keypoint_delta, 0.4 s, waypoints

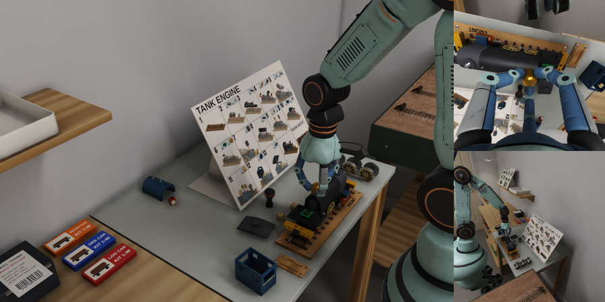R 192 617 834, 0 100 0, -84 0 -54, 19, tips 0 -17 145, 15 8 146, -15 9 146. Base. Camera 744, -2 52 85, 100 3 0

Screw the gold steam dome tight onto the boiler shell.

R500500500491499472509499528t500517491i476487485m522487486 B500501500
